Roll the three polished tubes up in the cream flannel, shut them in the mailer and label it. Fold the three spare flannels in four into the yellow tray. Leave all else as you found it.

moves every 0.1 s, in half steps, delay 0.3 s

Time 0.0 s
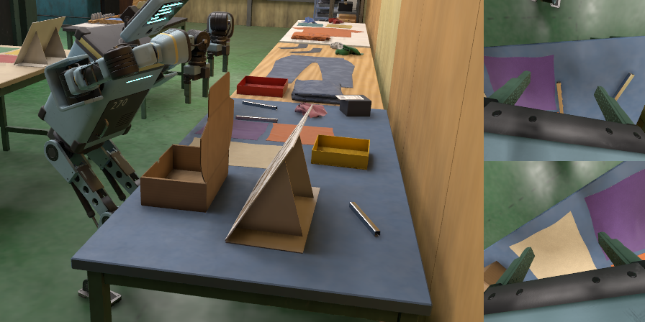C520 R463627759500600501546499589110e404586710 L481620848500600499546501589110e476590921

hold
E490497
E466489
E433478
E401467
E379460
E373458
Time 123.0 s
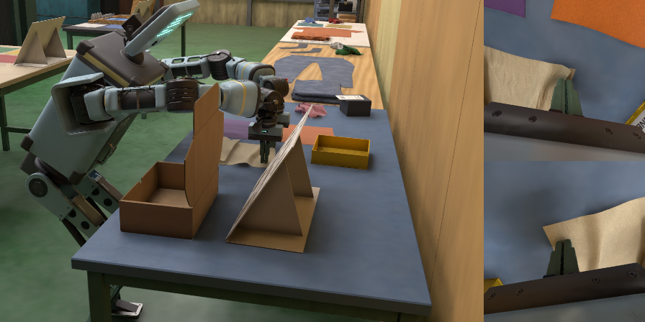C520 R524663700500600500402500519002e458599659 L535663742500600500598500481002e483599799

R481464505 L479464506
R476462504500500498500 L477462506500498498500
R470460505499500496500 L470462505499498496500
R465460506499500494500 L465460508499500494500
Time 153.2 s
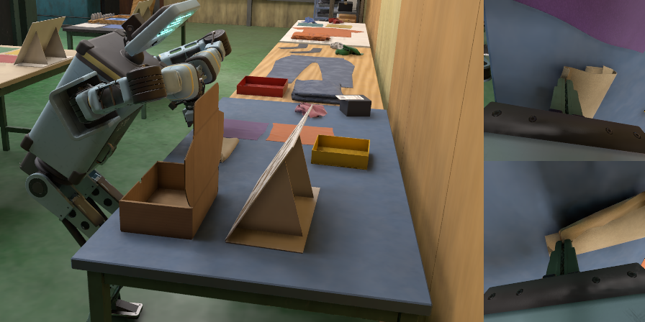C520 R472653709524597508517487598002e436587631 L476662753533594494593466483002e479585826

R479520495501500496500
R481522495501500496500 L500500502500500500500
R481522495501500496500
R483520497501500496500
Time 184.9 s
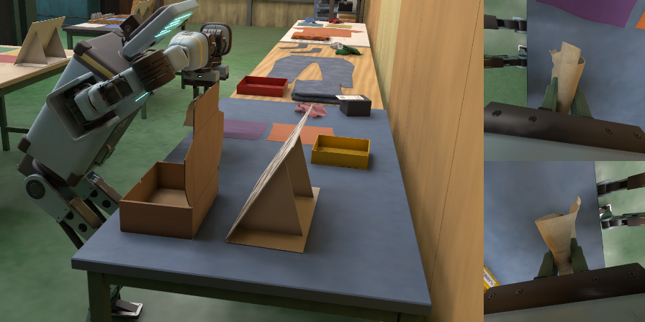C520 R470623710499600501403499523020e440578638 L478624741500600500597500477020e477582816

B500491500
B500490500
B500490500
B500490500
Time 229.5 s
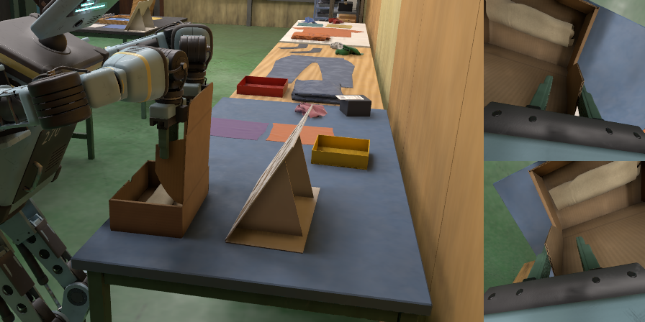C520 R459615572500600499530501595041e415567509 L470615628501600500507500600040e454565703

hold
hold
hold
hold
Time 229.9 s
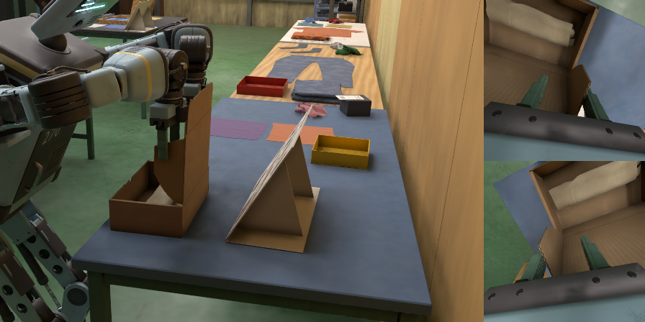C520 R459615572500600499530501595056e415567509 L470615628501600500507500600056e454565703

R496462501500500500497 L496466501500500500497
R492426501 L492432501500500500494
R492424501500500500497 L492426501
R494446501500498500500 L494440501500502500497
R498470498500488500500 L498452500498512500500
R499488494500476500500 L499462496494524499497e492484503
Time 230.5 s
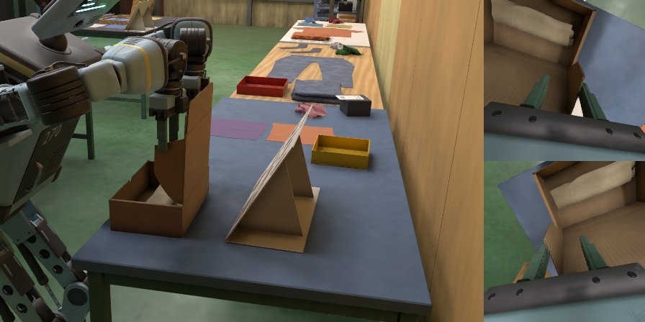C520 R458605572500600499530501595050e414562510 L469605628501600500507500600051e452560702

R496496490500472500500e495500495 L499466494491528497500
R496496487500470500500e490500489 L499468494491530497500
R495496481500470500500 L499470492492530499500
R494500477500470502500 L500474490492528499496
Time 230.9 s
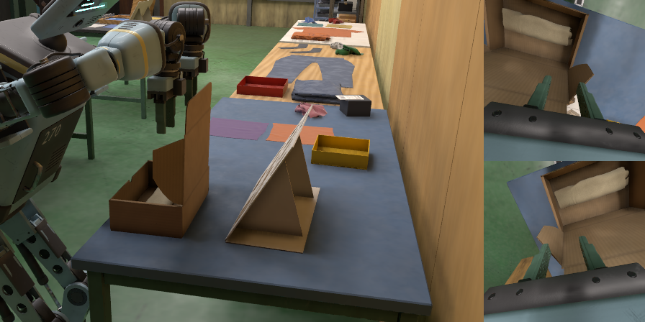C520 R457599571500600499518501598050e413561509 L469595628501600497520503598045e451556703

R494498475500472502500 L500474488491528497500
R494498475500472500500 L498478488491530497497
R494498473500470500500 L496478488492530499500
R495498470500470500500 L496480488492528499500
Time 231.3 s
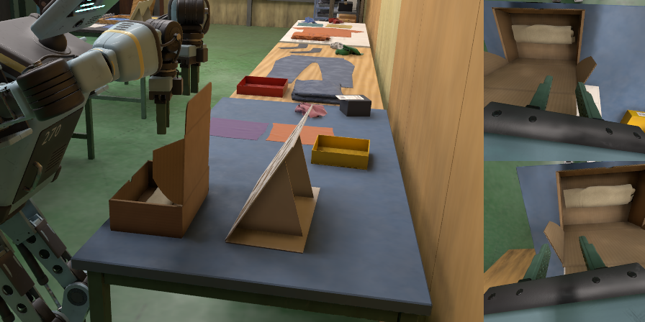C520 R456598567500600500495500600050e411563506 L468589626501599490541509591041e451556703

R495500470500472500500 L498482488492528499500
R493500471500472500500e479498483 L498484488491530497495
R494500473500470502500e477494483 L498486488489530498500
R494498475500470502500 L496486488490528500500
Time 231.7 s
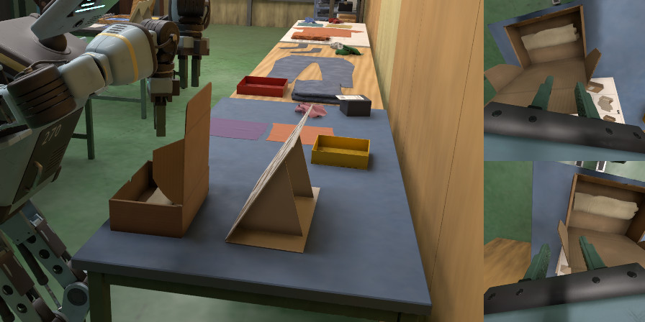C520 R455598560500600500473500596050e407565502 L468584623499599483560514579038e451557702

R496500478500472500500 L498488488492528499500
R497500480500472500500 L498490488491528497500
R497502482500470500500 L500492490491526493500
R497502484500470500503e489498492 L502492489490524491497e500500500
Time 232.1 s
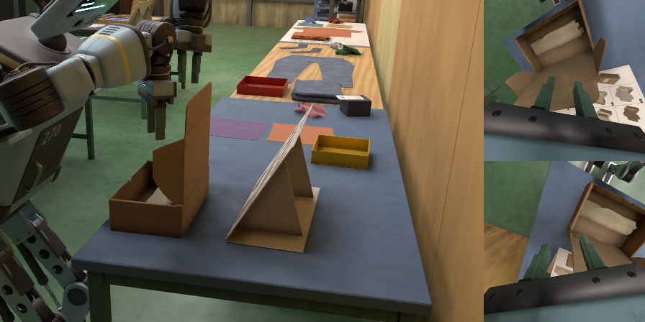C520 R453598554500600500452500588050e403566499 L467581621496597477577518562033e452559701

R499502484500470500500e489496494 L502492489490524491500
R501502484500468500504e493502495 L504492489490524489500
R505506483500468500500 L508494489490524489500
R507508483500470500506 L510494488490524489500
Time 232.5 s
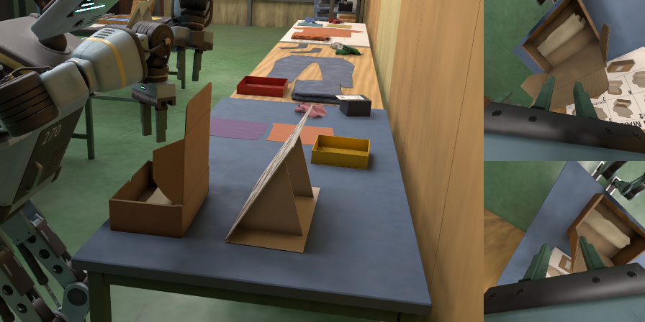C520 R453598550500600500433500574050e401566497 L467579618496596471588517544030e453560701

R508508485500470500500 L512494486490524489500
R508508487500470500500 L514494486492522489500
R510510486500470500500 L514496486492522489500
R512512484500470500503 L516496485490524491500
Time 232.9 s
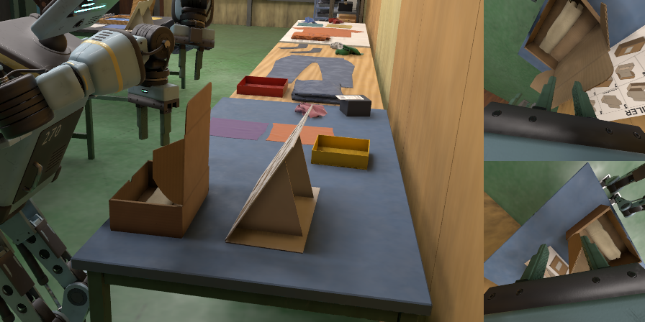C520 R454599547500600500417500556056e400568496 L469577616498593464596512525030e453562701

R512512484498470500500 L518494487490524491500
R512514486498468500500 L516496487490524489500
R512514488500468500500 L516496485490524489500e502506498
R514514488500470500503 L518496485490524489500
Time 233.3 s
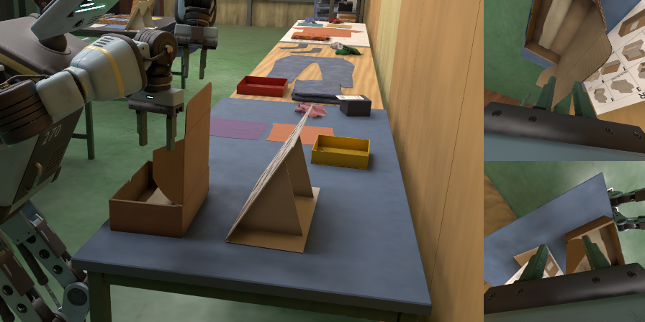C520 R456602543500600500406500535059e400571495 L473576613498591459600506507030e455564699

R514516488500470500500 L520496485490524489500
R515516490500472500500 L518500485490522491500
R509508494500482500500 L511500490493512495500
hold
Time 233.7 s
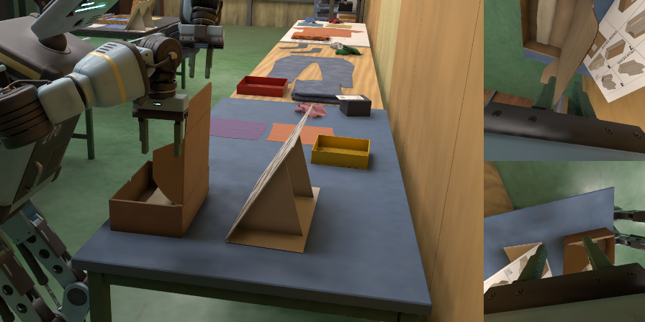C520 R459605540500600500401500511062e401573495 L477575610497588453599497488030e455566697

L500498502500500498500
hold
L500504500
L502520500
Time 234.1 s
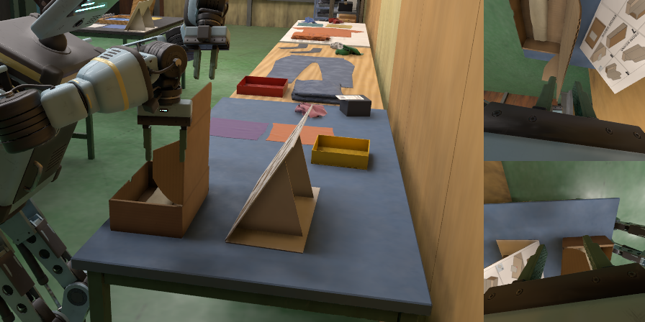C520 R461606539500600500400500500062e401574495 L479575608496586450598493481030e456567697

L502538500500500502496
L502544500
L504544499500500500489
L504542499
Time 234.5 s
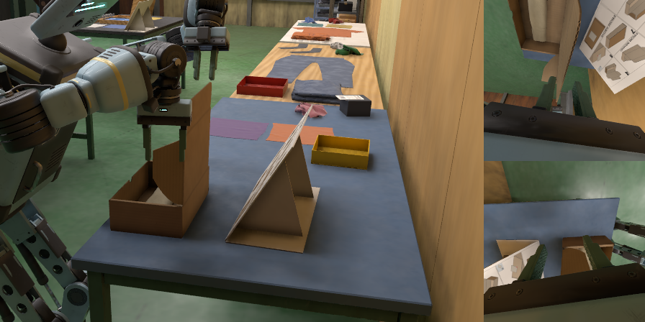C520 R460606539500600500400500501062e401574495 L479578608496586450598493481030e456570697

L502540500500500500491e502520512
Re498494500 L502538500e502518510
L502534500e501516508
L502520500
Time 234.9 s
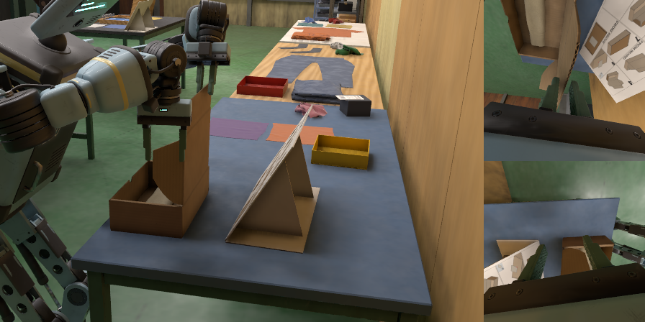C520 R460606539500600500400500501062e401574495 L479588608496586450598493481012e457575700

hold
hold
L502500500498500490500
L502500500497500480500
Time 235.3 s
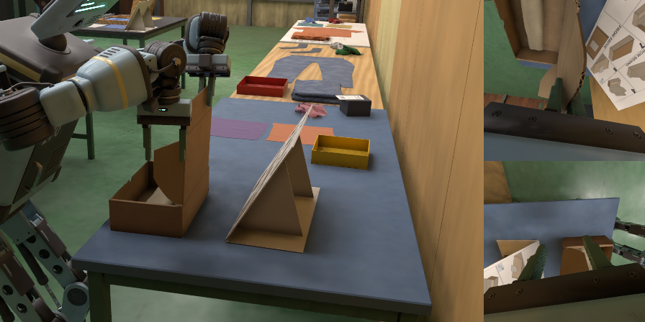C520 R460606539500600500400500501062e401573495 L480594608496587450598493480009e457577701

L502502500494500477500
L504502499494500475500
L506502499496500474500
L506504499496500476500
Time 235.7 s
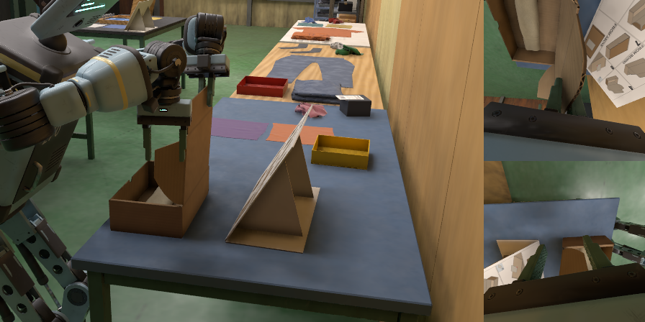C520 R460606539500600500400500501062e401573495 L480594608504586449597484481010e457577704

L506504499494500475500
L506506499494500475500
L508508499496500474500
L508508499496498474500
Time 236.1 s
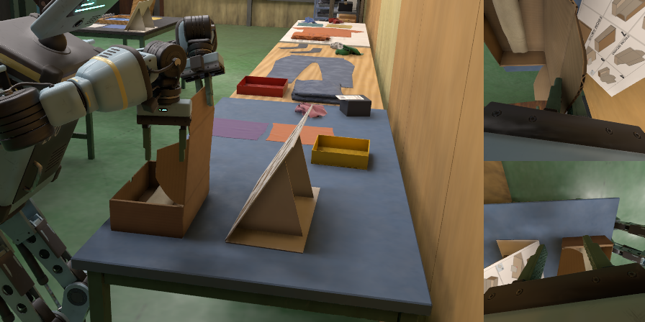C520 R460606539500600500400500501062e401573495 L481594608519582445592466481011e456578708

L508510499494498475500e495500517
L508510499494500475500e495506519
L508510499496500474500e498510511
L508510499496500474500e498512511
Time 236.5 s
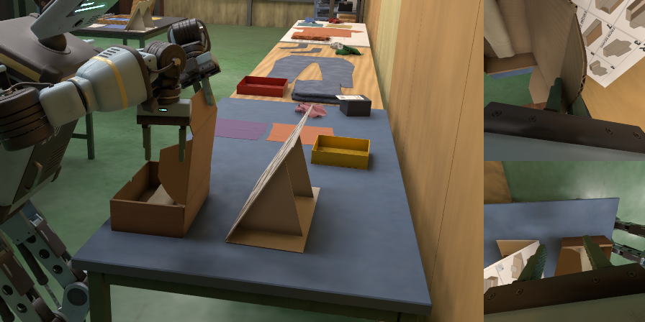C520 R460606539500600500400500501062e401573495 L482594607534575443584449483011e455579711

L508512499496500476500e498514512
L510512496494500477500e498514511
L510512496494498475500
L508510499496500474500
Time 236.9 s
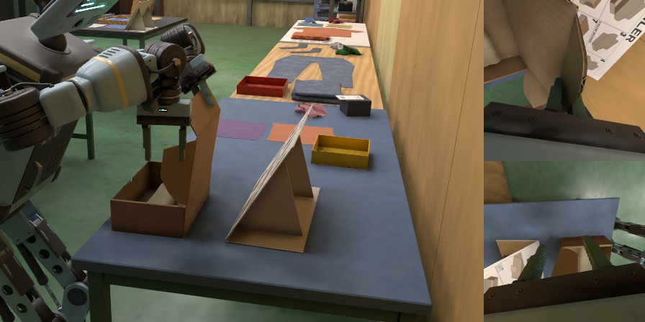C520 R460606539500600500400500501062e401573495 L483595607546565440573434485010e454581714

L508512499496500474500
L508512499494498475500
R502500500 L508512499494500475500
L508512499496500474500
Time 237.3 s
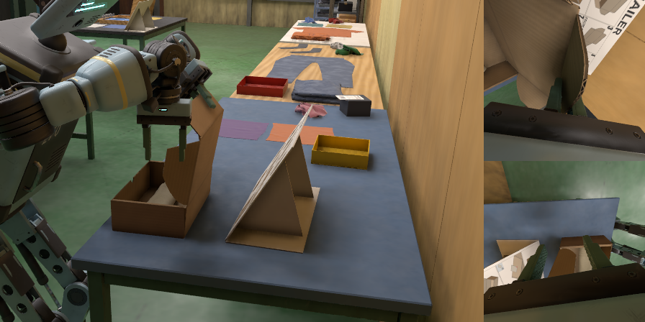C520 R460606539500600500400500501062e401573495 L484596607557554438560421487010e454584716

L508512499494498475500
L508512499494500475500
L508514499494500473500
L508514499493498471500
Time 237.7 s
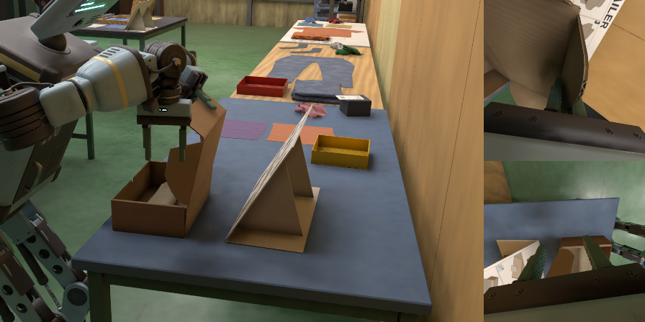C520 R460606539500600500400500501062e401573495 L485597607567539436543410491010e454590717

L508512499493498471500
L510512498496500472500
L510514498496500472500e494534501
L508512499494500473500
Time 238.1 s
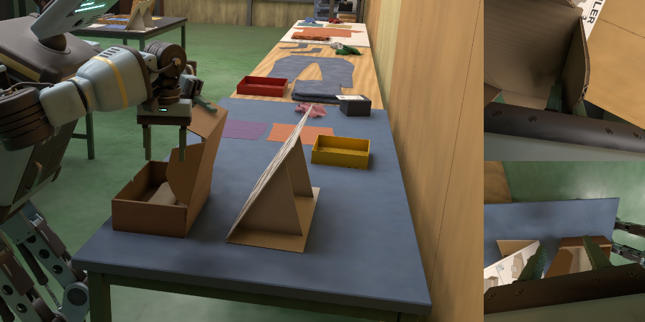C520 R460606539500600500400500501062e401573495 L486599607573521435524403495010e453598718

L506512499494500473500
L506510501494498475500
L504508499495498485500
L504506499
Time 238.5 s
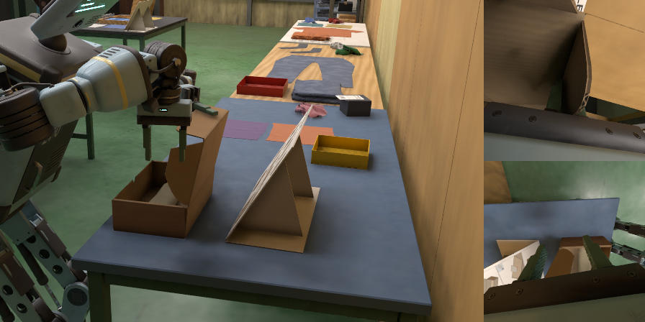C520 R460606539500600500400500501062e401573495 L487601606575506434505400498009e452604719

hold
hold
hold
L500500500502500512504
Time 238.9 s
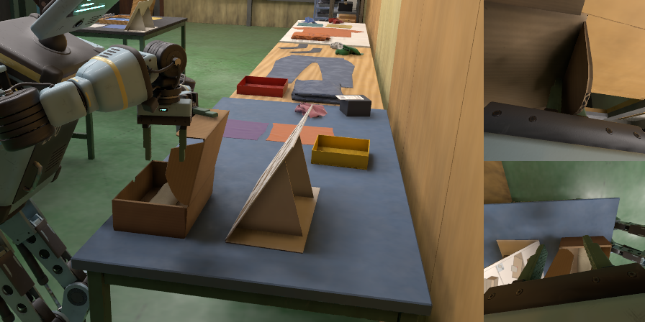C520 R460606539500600500400500501062e401573495 L487602606576495435493400500009e450609718

L496498503504500526503
L492496503507500529500
L488496504506500527500
R500500500 L488496502506500527500e508458499
L488496502506500527506e506458501
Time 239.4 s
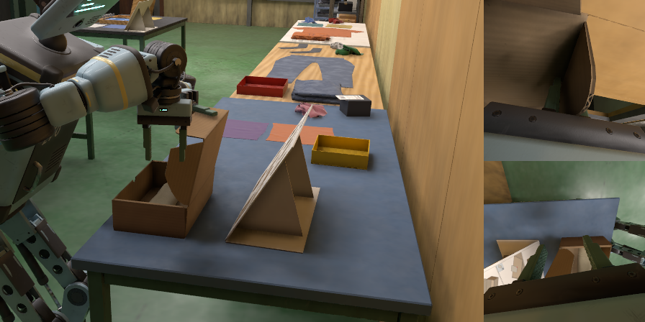C520 R461606539500600500400500501062e401573495 L486601606576503435503400499013e451606718

L486496502504502528500e504464497
L486498502504502526505
L485498505506500525500
L485494505506500525506
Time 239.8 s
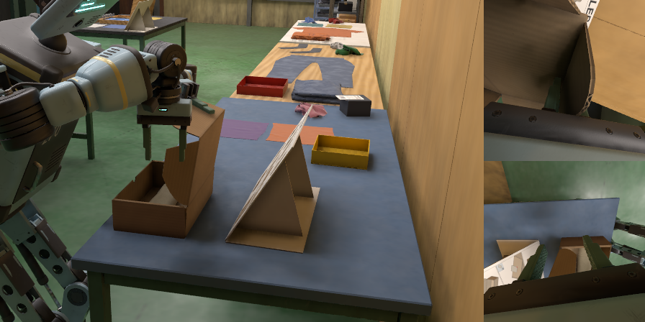C520 R460606539500600500400500501062e401573495 L483600607573524436526404494019e453595718

L482496503506500525500
L482496503504500522500
L488498502502500514500
hold
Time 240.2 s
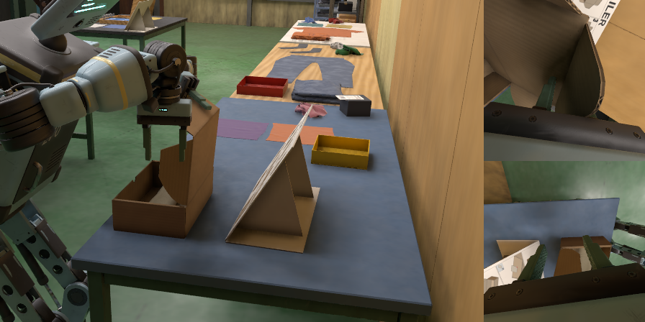C520 R460606539500600500400500501062e401573495 L480599608566540437545411491030e454589717

hold
hold
L475482518500500500509
L449464535500500500518
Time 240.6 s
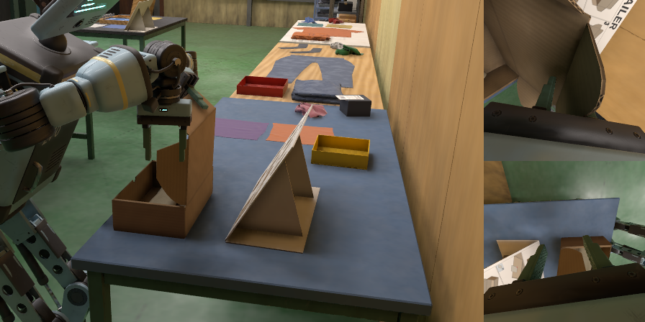C520 R461606539500600500400500501062e401573495 L477599608563547438552415489030e454588717

L444460544
L450468545502500500508e481466535
L466478542
L482486541500502502500
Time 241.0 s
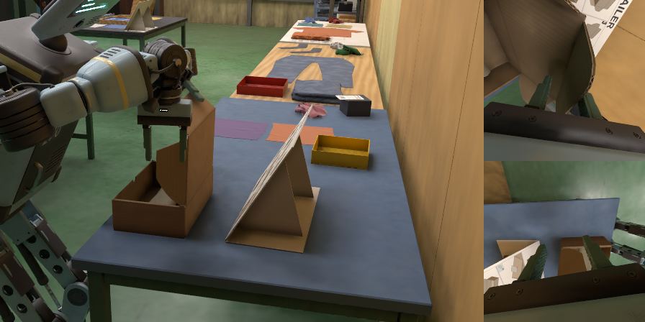C520 R461606539500600500400500501062e401573495 L470594613563546437552415490048e452584722

L497498543500506512500
L506504548500510524505
L511506555501514528500
L514508561501514528500
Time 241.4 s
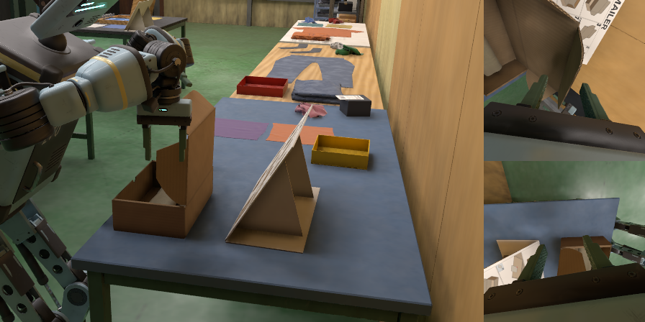C520 R461606539500600500400500501062e401573495 L464589622561548437553416489056e446581732

L516512560499514531500
L516512560499514531505
L517512554499514529500
L516512546501514528500
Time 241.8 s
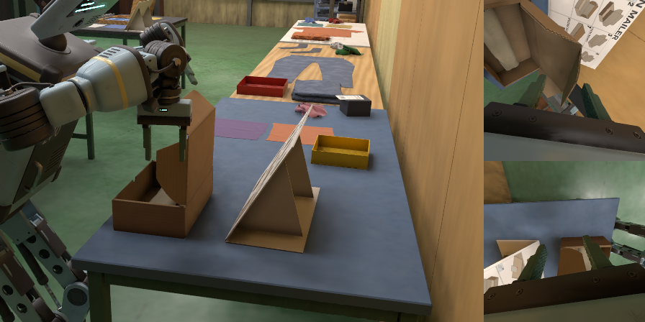C520 R460606539500600500400500501062e401573495 L466591635543559432569429483061e435584746

L512514535501514530500
R500500500502500500500 L509514521499514529500
R501502504514498502500 L509514507500512524500
R501504508527496504503 L508516499501510520503e516500485
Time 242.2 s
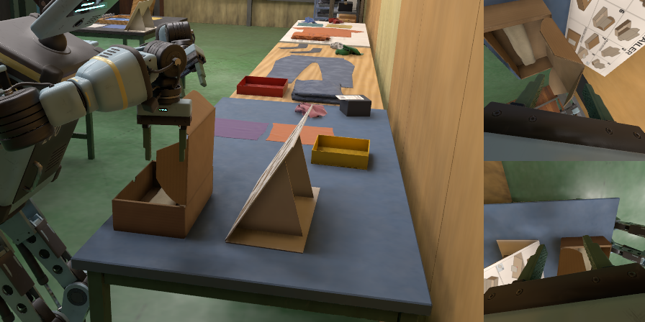C520 R460606539500600500400500501062e401573495 L470594647522566428580446475066e429587751

R501506508531496503500 L509516494501510518500e516500485
R502506510531496503500 L510518496499508518500e517510483
R502508514531496503500 L510522496499508518500e517514483
R505510515531496503500 L512522496501508518500
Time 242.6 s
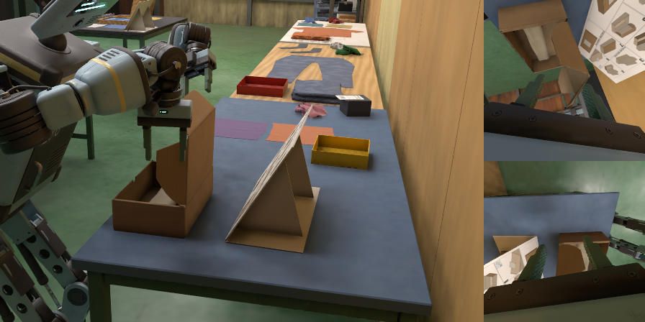C520 R461607540498599510400498499064e400575494 L472597649505567426586460469068e432588750

R504512513531496503500 L513522496501508518500
R504516513533494503503 L513526496501508518500
R507516515533494503500 L513528496499508516500
R507516515531496503500 L513528494499508516500
